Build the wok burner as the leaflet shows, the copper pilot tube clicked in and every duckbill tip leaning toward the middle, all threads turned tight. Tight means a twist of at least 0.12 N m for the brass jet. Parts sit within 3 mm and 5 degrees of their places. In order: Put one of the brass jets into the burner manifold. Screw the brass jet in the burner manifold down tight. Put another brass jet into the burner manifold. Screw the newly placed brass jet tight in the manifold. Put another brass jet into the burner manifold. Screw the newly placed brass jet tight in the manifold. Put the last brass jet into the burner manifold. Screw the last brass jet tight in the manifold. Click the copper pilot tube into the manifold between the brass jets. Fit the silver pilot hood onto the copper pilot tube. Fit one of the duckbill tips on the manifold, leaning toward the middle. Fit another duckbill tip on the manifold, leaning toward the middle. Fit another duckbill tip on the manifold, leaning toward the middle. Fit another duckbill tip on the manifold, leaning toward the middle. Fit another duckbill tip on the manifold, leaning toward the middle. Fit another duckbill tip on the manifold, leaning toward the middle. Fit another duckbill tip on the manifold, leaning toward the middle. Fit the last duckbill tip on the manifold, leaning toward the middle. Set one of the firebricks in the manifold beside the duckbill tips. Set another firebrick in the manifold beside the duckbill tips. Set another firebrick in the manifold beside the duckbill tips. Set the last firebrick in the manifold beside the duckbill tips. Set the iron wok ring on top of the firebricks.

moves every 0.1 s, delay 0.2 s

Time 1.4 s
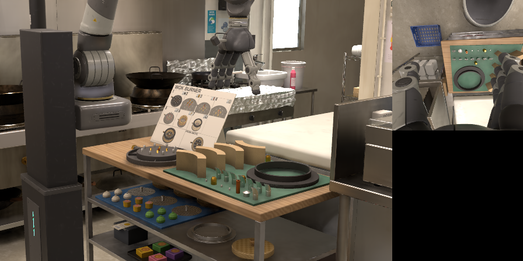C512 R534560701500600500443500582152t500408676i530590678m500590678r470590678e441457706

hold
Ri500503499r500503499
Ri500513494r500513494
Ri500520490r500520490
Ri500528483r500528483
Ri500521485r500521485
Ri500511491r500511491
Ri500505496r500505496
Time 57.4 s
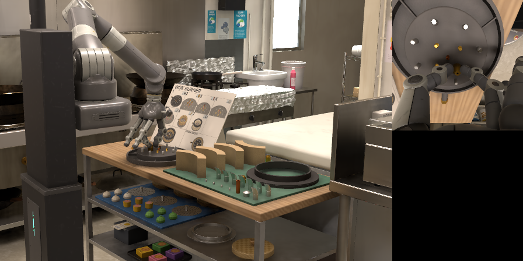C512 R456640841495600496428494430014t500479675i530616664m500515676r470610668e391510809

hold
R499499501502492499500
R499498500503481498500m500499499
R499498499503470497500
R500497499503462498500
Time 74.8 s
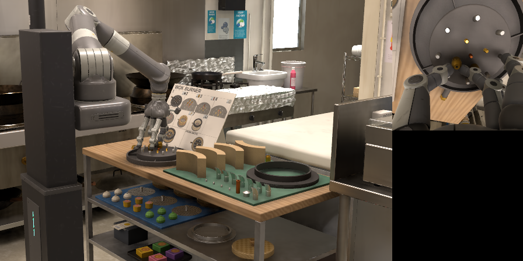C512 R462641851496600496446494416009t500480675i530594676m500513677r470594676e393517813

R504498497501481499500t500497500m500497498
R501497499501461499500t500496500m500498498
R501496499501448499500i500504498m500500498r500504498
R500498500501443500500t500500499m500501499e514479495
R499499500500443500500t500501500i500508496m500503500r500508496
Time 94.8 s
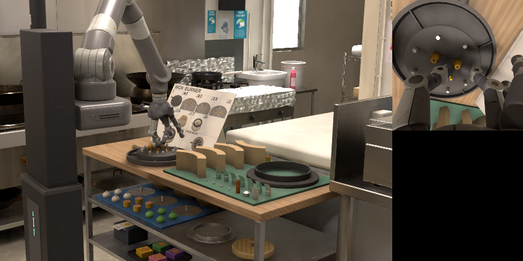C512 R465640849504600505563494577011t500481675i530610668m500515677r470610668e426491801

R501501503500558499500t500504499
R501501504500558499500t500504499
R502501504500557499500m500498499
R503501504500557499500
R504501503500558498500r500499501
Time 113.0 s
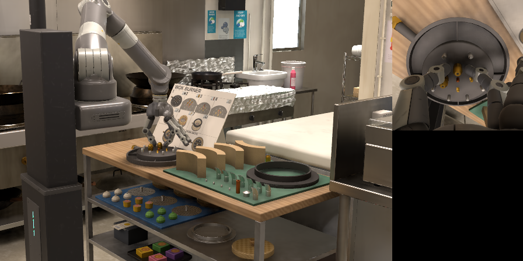C512 R464642851500600500599500486028t500473676i530619662m500525678r470619662e406505810

R500491500500499500500t500503500m500498500r500501499
R500493499500493499500t500505500m500496500
R500498499500486498500
R499502500500483497500t500505500m500496500r500502498
R500503500500483495500m500496500
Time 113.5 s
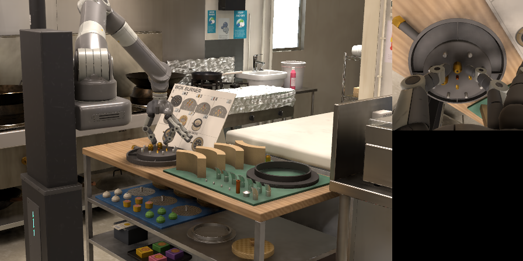C512 R464639851501600500600499491025t500475676i530623658m500523678r470623659e406502808

R499502500500489496500m500497499r500502498
Rt500504499i500499501m500494498r500499500
Ri500497502r500498502
Rt500504499i500496503m500495499r500498502
R501500500500501500500t500504498i500496503r500499501
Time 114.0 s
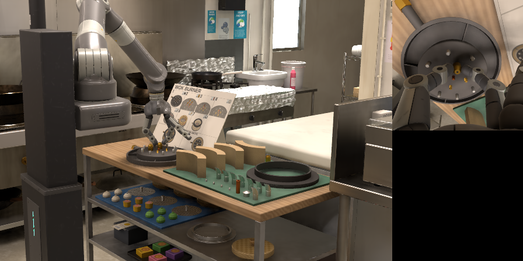C512 R464640851506600501599494514014t500480676i530623659m500517677r470621661e405501808

R501500500500511500500t500505498i500493505
R501501500500523500500i500493505r500498501
R500501500500538500500i500494504
R500501500500550500500i500496503m500496499e476524508
R500501500500555500500t500503500r500496503
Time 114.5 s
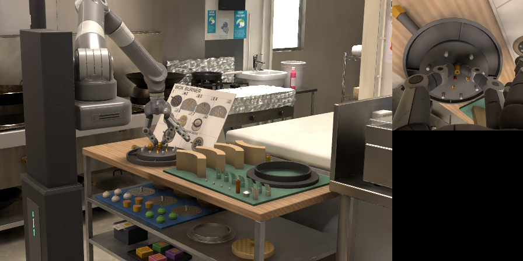C512 R464640851506600500600494497011t500481675i530614665m500515677r470617664e403503808

R499502500500556500500r500494504
R499502500500557500500t500501500
R498502500500557500500i500499501r500496502e485528506
R497502500500557501500i500497501r500496502
R496502501500556501500i500497502m500496499r500495503
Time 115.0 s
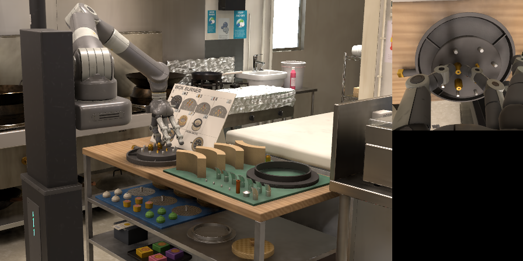C512 R465640851504600495549494413009t500484675i530610668m500516677r470611668e393516812

R497502502500556501500t500499501i500497501m500496499r500497502
R497503503501555500500m500497499r500499501e491524503
R498503503501545500500t500499500i500500499m500498499r500501499
R498502502500533501500i500502499m500498500r500502499
R500501501500519501500t500499499m500500499
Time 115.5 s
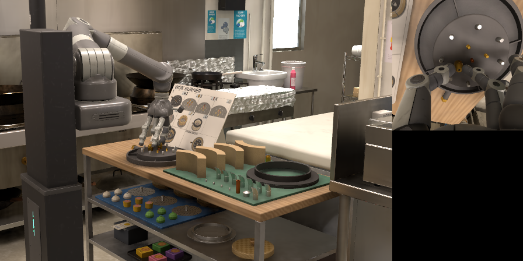C512 R465640851497600494448494415013t500483675i530606670m500519678r470606670e387528814

Rt500497500m500502500
Rt500496500m500502500
Rm500502500
hold
R500500500
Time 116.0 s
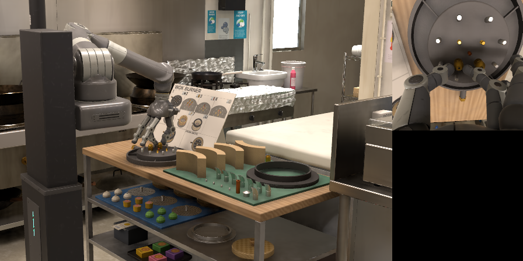C512 R464640851495600496424494436018t500480675i530608669m500521678r470608669e386532815

R500499500501495499500
R500498500502484498500t500499500i500501500r500501499
R499498499503471498500e496488496
R499498499503458498500m500499500
R500498500503450498500
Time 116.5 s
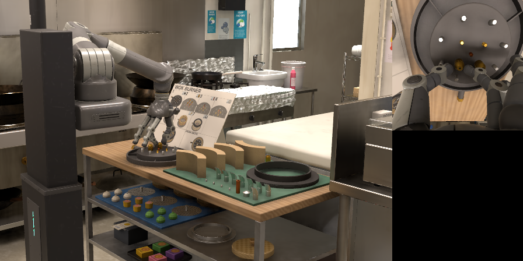C512 R464640851497600497431496428021t500478675i530609669m500523678r470608669e386530814

R500498500502447499500t500499500i500502498r500503498e511477497
R500499499501447500500
R500500500500446500500
R500500500500445500500m500498500
R500499500500445500500m500499500e519479496
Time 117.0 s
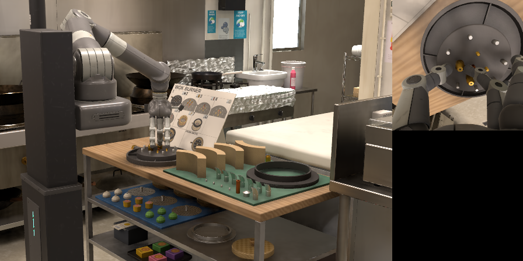C512 R464639851500600500516500401022t500477675i530610668m500523678r470611667e390518812

R500499499500445500500
R500499500500445500500t500499500i500504497r500504498
R501499500500446500500i500508494m500501500r500508494e522482495
R500500500500446500500t500498500i500510493r500509493
R500500499500448500500t500498501i500508494r500508494
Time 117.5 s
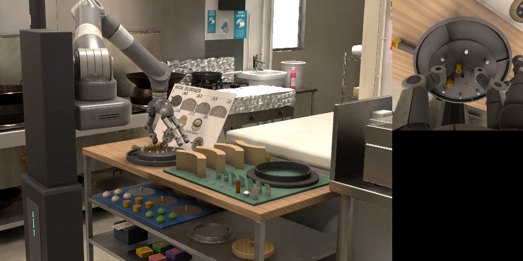C512 R464639851500600500594500466022t500477675i530612667m500522678r470613666e401506810

R500499499500459500500i500505496r500506495
R500500500500473500500e511494498
R500503500500487500500i500502498
R500506500t500505500m500496500r500501499
R501507499i500501499
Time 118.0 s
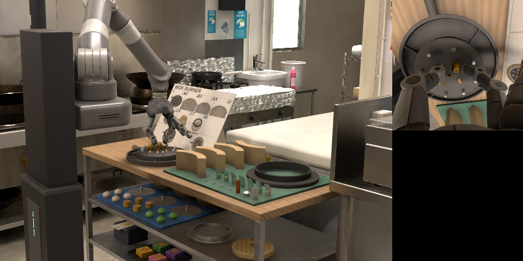C512 R464639851500600500588500548025t500475676i530623658m500523678r470624658e411499807

R501506500t500505500m500496500
R501503500500500500500t500499500m500496501
Rm500496500
Rm500495500
Rm500494500
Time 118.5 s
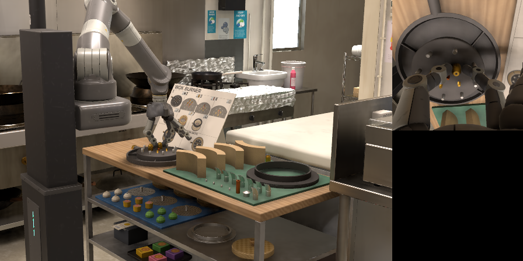C512 R464642851500600500586500551018t500477676i530624657m500518678r470624657e413501808

Rt500504499m500497499
Rt500512496i500496504m500486494r500496504
R499501499500502500500t500520492i500493506m500475487r500493506
R500500499500509500500t500524490i500493506m500468482r500493506
R500500499500515500500i500492506m500468482r500492506
R500500499500517500500t500525489i500492506m500465480r500492506
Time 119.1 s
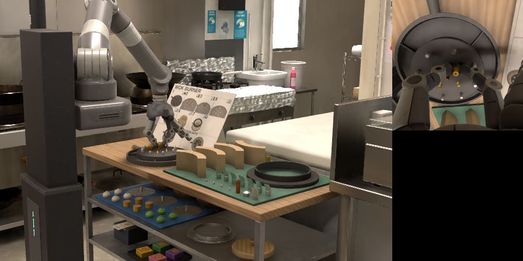C512 R464642851500600500587500550014t500477676i530622660m500514678r470621660e412501808

R500499499500518500500i500492506r500492506
R500499498500518500500i500492505r500492505e490507503
R500499498500518500500t500522490i500492505r500492505
R500499498500518501500i500493504r500493504
R500499497499517501500i500493504m500465480r500493504
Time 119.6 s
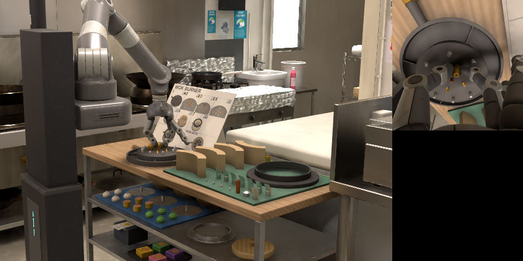C512 R464642852500600500598500521011t500479675i530610669m500514678r470609669e408503809

R500499496499517500500
R499499496500516500500i500495502m500465480r500495502
hold
Rt500519492i500497501r500497501
R498499495499501500500i500496502r500496501
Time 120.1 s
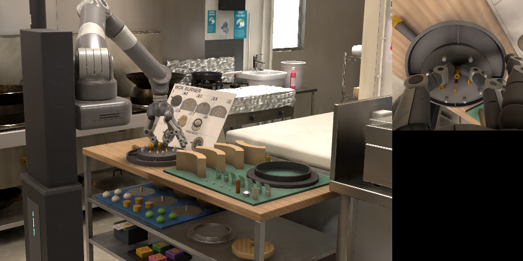C512 R464642853500600500599500489007t500482674i530600674m500513677r470600674e404506810

hold
hold
Rt500512495i500499500m500476488
Rt500503499i500501499m500494498r500501500
R498498495t500499500i500502499m500501500
Rt500498500m500502500
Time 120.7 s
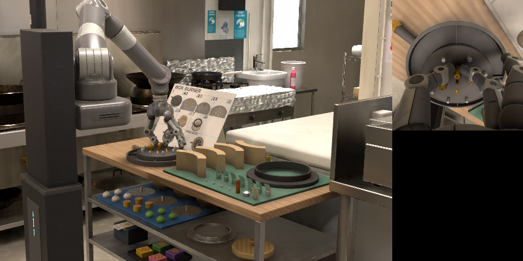C512 R465642853501600500599499487007t500482674i530594677m500513677r470594676e404507811

R499499495t500496499m500502499
R499499497500500501500t500495500i500504498m500504499r500504498
R500500499t500492500i500515492m500507499r500515492
Rt500493501i500520488m500507499r500520488
Rt500497501i500518488m500505500r500519488
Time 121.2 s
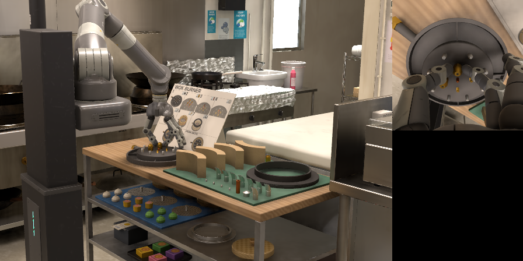C512 R464642851500600500599500487018t500478674i530597675m500519678r470596676e404506810

Rt500500501i500514490m500501501r500515489
Ri500509493
Ri500506495r500506495
R500499500
R500495499r500502498
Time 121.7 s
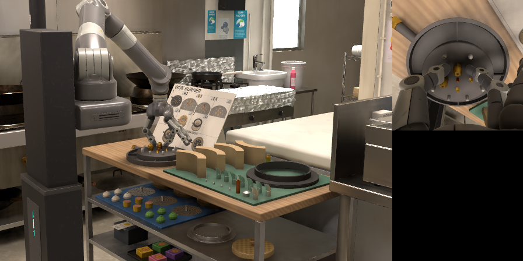C512 R464642851500600500599500487029t500473676i530622659m500525678r470621660e404506810

R500491499500499500500t500504500m500495500
R500493500500492499500t500505500m500494500
R499498500500485498500m500494500r500501500
R499501500500483496500t500502500m500499499
R500503500500484495500t500503499i500499501m500494498r500498502e493499498
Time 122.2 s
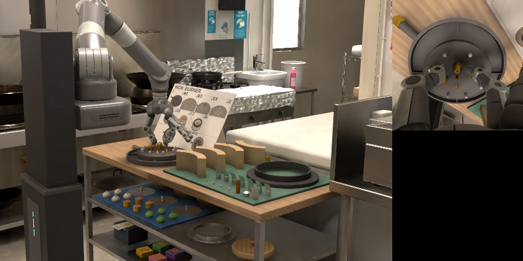C512 R464639851500600500600500492022t500476676i530624657m500521678r470624657e404504809

R499502500500490497500t500503500i500500499m500499500r500499501
Rt500502499i500499501m500496499r500499501
Rt500503499i500495504m500494498r500496504
Rt500503499i500493506r500494505
R500500499500502500500i500492506r500492506
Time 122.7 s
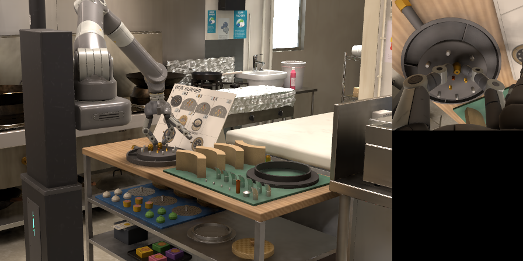C512 R464640851506600501599494514015t500479675i530624657m500517678r470624657e403503808

R500501499500512500500t500503499i500492506m500497499r500493506
R500501500500525500500t500503499i500492506m500496499r500492506
R500501500500539500500t500503499i500492505r500492505
R500501500500551500500i500492505r500496503e477526507
R500501500499556500500m500495499r500497502
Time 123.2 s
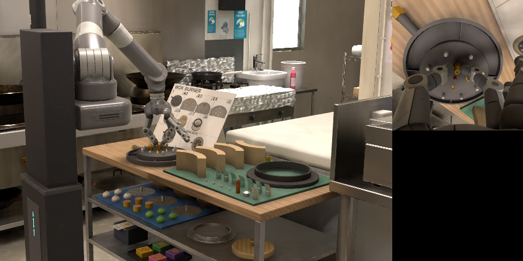C512 R464640851506600500600494495011t500480675i530613666m500515677r470614666e400505809

R499501500499556500500r500497501
R498502500500557500500i500501500r500500499
R497502500500557500500i500502499r500500499e486527505
R496502501500556501500
R497502502501556501500i500499500r500498501
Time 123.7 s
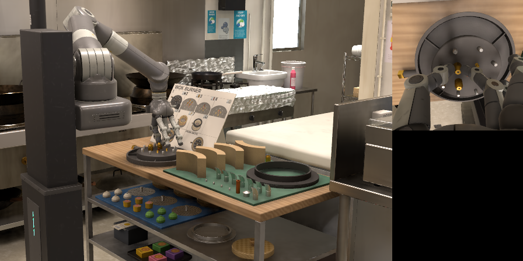C512 R465640851503600494547493412010t500482674i530606671m500516677r470607670e391519812

R497502503501557500500r500498502
R497502503500555500500i500499501e492524503
R498502504501544501500t500499500i500504498m500496498r500503498
R500502504501532501500t500495501i500512492m500501499r500512492
R501502502500517500500t500493501i500515489m500505500r500516489
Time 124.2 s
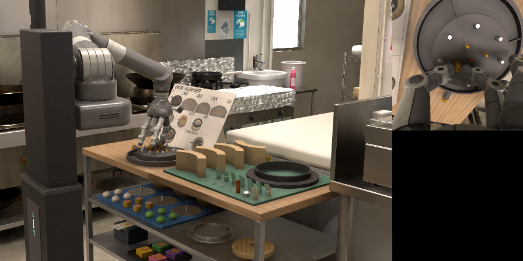C512 R464640850497600494446493416012t500482674i530606670m500518678r470607670e386531814

R500501501500505500500i500514489r500514490
Rt500496501m500504501
Rr500503497
R501500500m500501500r500502498
hold
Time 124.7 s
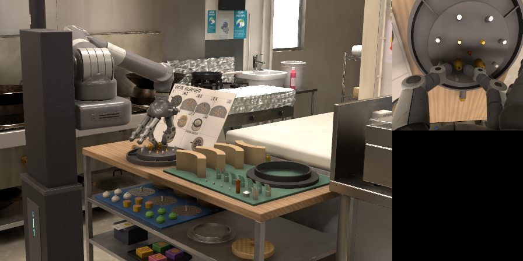C512 R464640851495600496424493436023t500476675i530623658m500523678r470623658e385534815

R500499500501494499500m500499500r500504496
R500498499502483498500
R499498499503470498500t500499500e495489496
R499498499503458498500
R500498500503451498500
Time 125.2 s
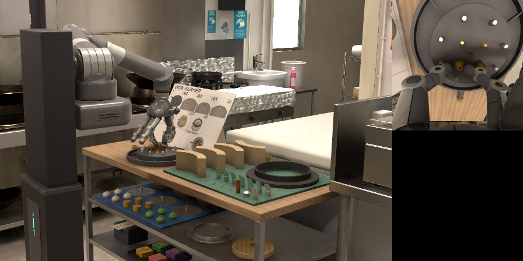C512 R464640851497600497432496427025t500475676i530624657m500523678r470622659e384533814

R501498500502449499500
R501499499501448500500e513478498
R500500500500446500500
R500500500500445500500
R500499500500445500500
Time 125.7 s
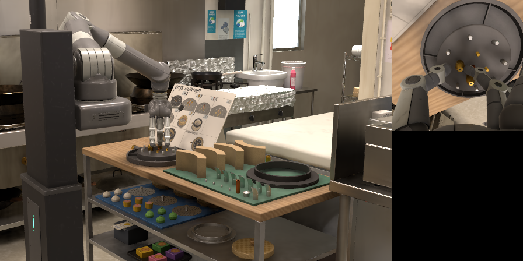C512 R464639851500600500516500401025t500475676i530624657m500523678r470622659e388521812

R500499500500445500500e518479496
R500499500500445500500
R500500500500446500500
R500500499500446500500e522482495
R500499499500449500500
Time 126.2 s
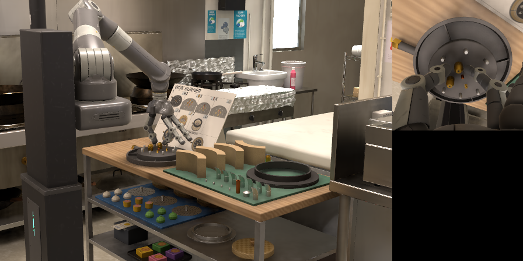C512 R464639851500600500594500466025t500475676i530624657m500523678r470622659e398509810

R500499500500459500500
R501500500500472500500
R501503500500487500500
R500506499t500505500m500494500r500503498
R499507499
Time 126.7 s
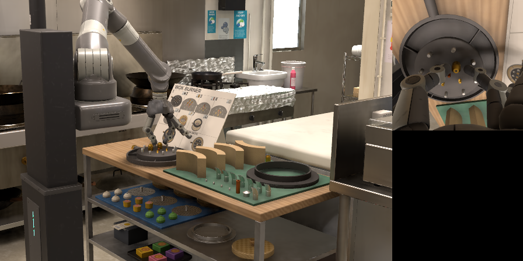C512 R464639851500600500588500548025t500475676i530624657m500523678r470622659e409501808

R500506500500500500500t500501500m500494500
Rt500499500m500494500
Rm500494500
Rt500503499m500497499
Rt500513496i500496504m500484493r500496504
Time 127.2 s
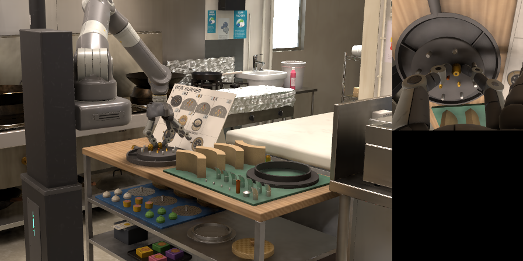C512 R464642851500600500586500551018t500476676i530624657m500517679r470624657e410502809

Rt500522491i500493506m500472484r500493506
Rt500526489i500493506m500465480r500493506
R500500499500502500500i500492506r500492506
R501499499500509500500i500492506r500492506e494504502
R501499499500515500500i500492506r500492506
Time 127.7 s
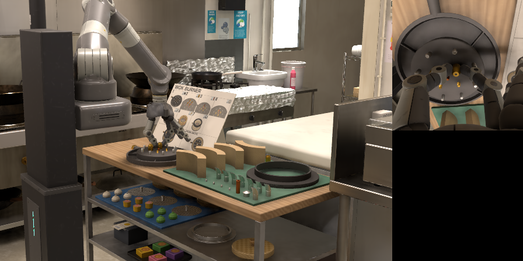C512 R464642851500600500586500550013t500478675i530618663m500514678r470618663e410502809

R500499499500517500500i500492505r500492505
R500499499500518500500i500492505r500492505
R501499498500518500500r500493504
R501499497500518500500i500494504r500492504
R500499497499518500500
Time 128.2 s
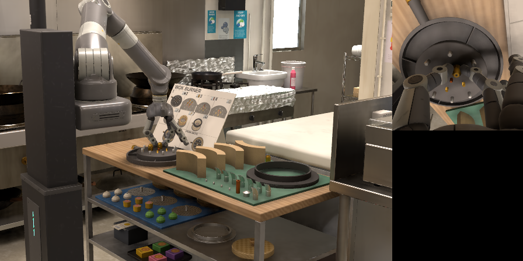C512 R464642852500600500597500524011t500480675i530606671m500514678r470606671e406504810

R500499497499518501500i500497501m500465480r500494503
R500499496500518501500i500500499r500494502e491507502
R500499496500515500500t500520491i500500499e490506501
R499499495499509500500i500496502
hold
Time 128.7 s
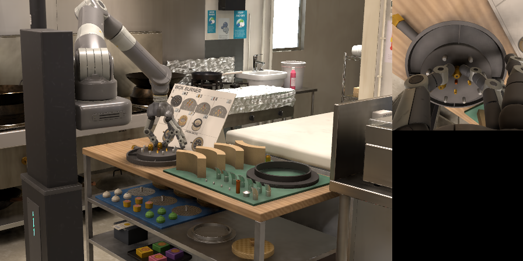C512 R465642853500600501600500491008t500482674i530601674m500513677r470595676e403508811

Ri500495502
hold
Rt500512495i500499500m500477489
Rt500503499i500502500m500494498
Rt500499500i500502499m500501500
Rt500498500m500502500
R499499495t500497500m500502499
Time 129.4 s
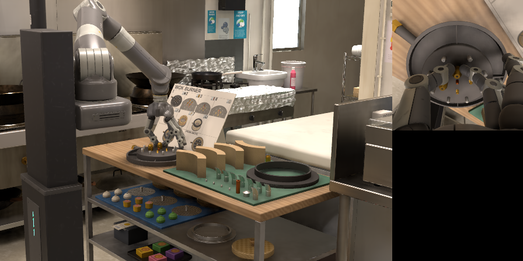C512 R464642853500600500599500487009t500482675i530597676m500514678r470594676e401509811

Rt500495500i500504498m500504499r500504498
Rt500492500i500513493m500507499r500514493
Rt500491500i500517490m500507499r500522488
Rt500496501i500516490m500505500r500518489
Rt500500501i500514490m500501501r500513491
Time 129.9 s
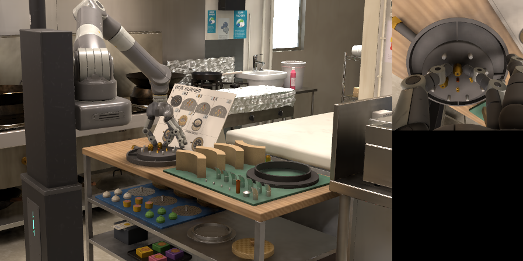C512 R464642851500600500599500486024t500475675i530605671m500522678r470603672e401509811

Ri500511492r500510492
Ri500507494r500508494
hold
R500498500i500502498
R500494500
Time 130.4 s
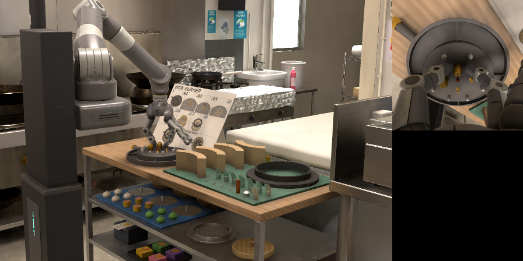C512 R464642851500600500599500486029t500473676i530623658m500525678r470624658e401509811

R500491499500498500500t500505500m500494500
R500494499500491499500
R499499500500485497500t500505500m500494500
R499502501500482496500t500501500m500497499
R499503500500484496500t500505499i500498502m500493498r500499501
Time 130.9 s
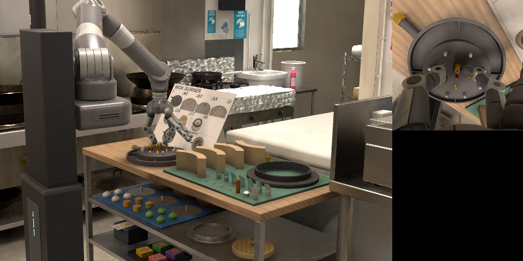C512 R464639851501600500600499496020t500477676i530624657m500520678r470624657e401506810

R500502499500491497500t500501500i500501500m500498500r500500499
Rt500504499i500498502m500494498r500499501
R500500500t500504499i500496504m500494498r500497503
Rt500505498i500494505m500493497r500497503
R500500500500504500500i500495504m500494498r500495504
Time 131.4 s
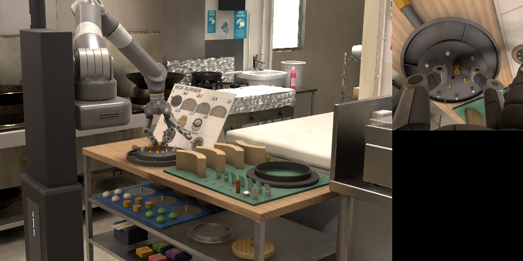C512 R464640851506600501599494514013t500479676i530623659m500516678r470622660e400505809

R500500500500515500500i500495504r500494505
R500501500500528500500t500504499i500492506r500495504
R500501500500542500500r500497502e481522506
R500501499500552500500
R499502499500556500500t500501500i500497502m500497499
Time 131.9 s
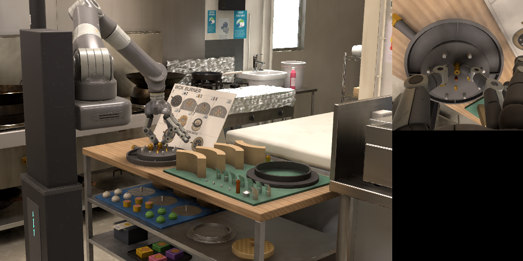C512 R464640852506600499598494483010t500481675i530613666m500514677r470614666e397508810

R498502499500556500500t500499501i500499500m500498500r500499501e484529506
R497502500500556501500i500501499m500499500r500499500
R497502501500557501500r500502498
R498502501500557501500t500499500i500503498m500498500r500505496e492525504
R498502501500556500500t500499500i500514489m500499500r500510492
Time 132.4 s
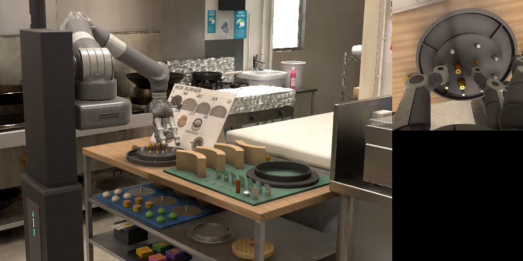C512 R465640851502600494534494406013t500481675i530610668m500517678r470611668e388522813

R498502502500556500500m500499500
R498502503501541501500r500508494
R500502502501518501500m500496499
Rr500504497
R500500501m500494498r500505496
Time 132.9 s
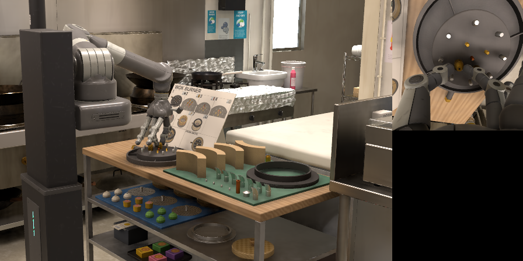C512 R464640851497600495447494416018t500480676i530624658m500521679r470616665e385533814

R500500500500500500500m500493498r500505496
Rr500505495
Rm500492497r500504496
hold
Rm500492497
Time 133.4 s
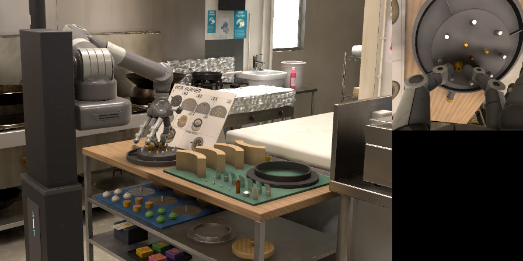C512 R464640851496600495446493416017t500480676i530624657m500520679r470622659e385533814

Rt500496500m500496498
Rt500494500m500498498
R501499500m500499498
R501499499501500499500m500499498
R500499498501499499500m500500499
R500499498502490499500
